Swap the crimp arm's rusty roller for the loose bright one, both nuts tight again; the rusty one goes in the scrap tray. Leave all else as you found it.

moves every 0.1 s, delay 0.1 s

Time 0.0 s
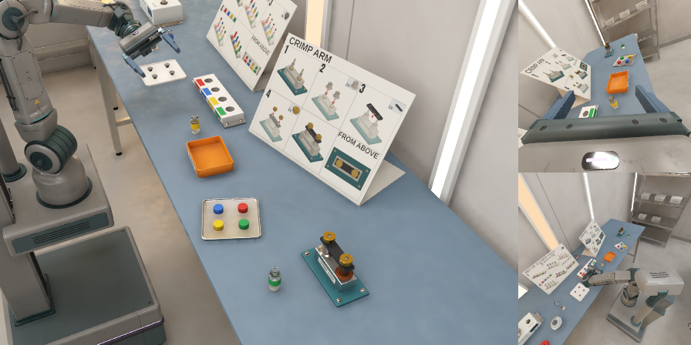C541 R433684582563524426423534446110e344641561

hold
R500498500
R500493500e500493500
R500487500e501486500
R500480499e500480500
R500476499e498479500
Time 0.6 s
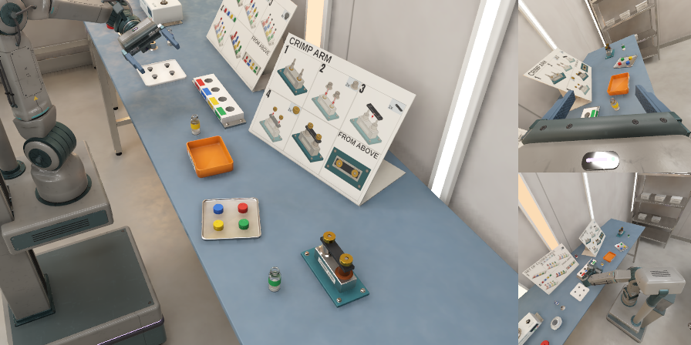C541 R433680582563524426423534446110e343639561

R500473500e497479500
R500477500e498479501
R500477500e499479501
R500479500e501478500
R500478500e501478500
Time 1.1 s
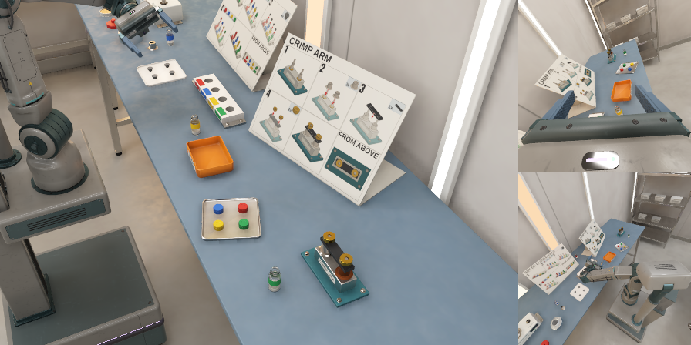C541 R433667582563524426423534446110e342628561

R500479500e501478500
R500479500e500478500
R500479500e500478500
R500479500e500478500
R500479500e501478500
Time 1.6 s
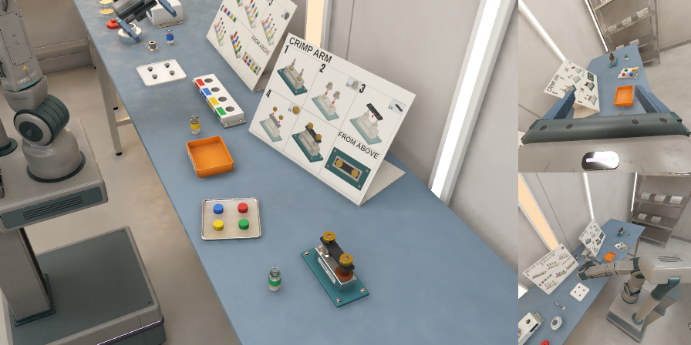C541 R433655582563524426423534446110e342616561

R500479500e501478500
R500481499e502478500
R500486499e504480499
Re504489500
hold
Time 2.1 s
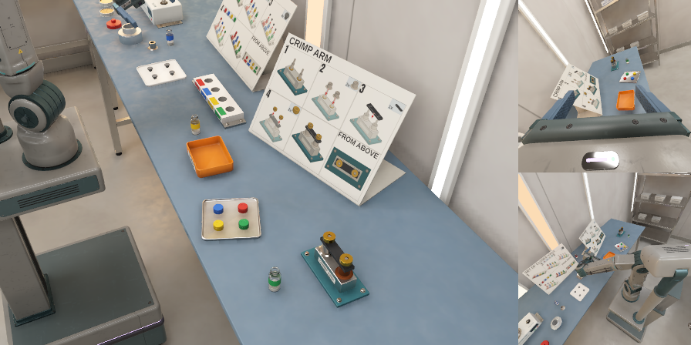C541 R433646582563524426423534446110e343605561

R500499501
hold
hold
hold
B500500497
B501500492
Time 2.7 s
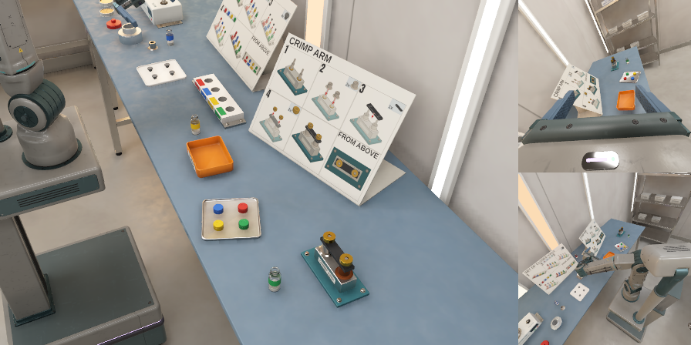C541 R433646582563524426423534446110e344604561

B501500484
B502500476
R500500499 B503500469
R501500499 B504500463
R501500499 B504500457
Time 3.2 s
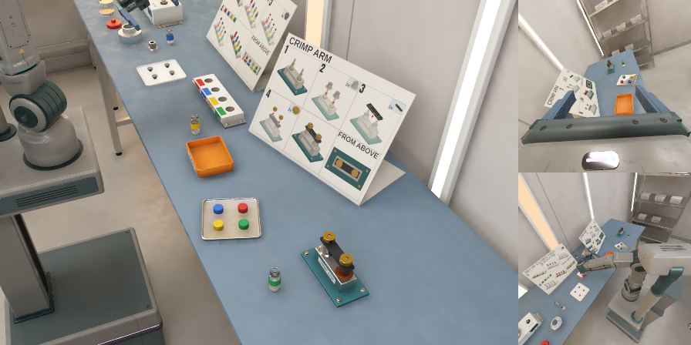C541 R437646575557524422419534452110e345604561

B504500451
B504500446
B505500440
B506500435
B507500430
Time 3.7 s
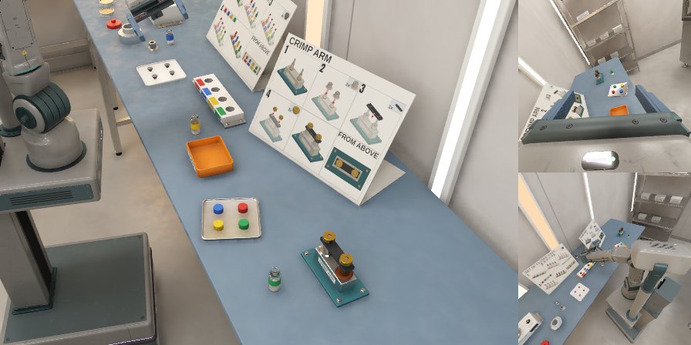C541 R443646557541524412412534468110e350604560

B507500426
R500500499 B507499421
B507499418
B507499416
B508499414
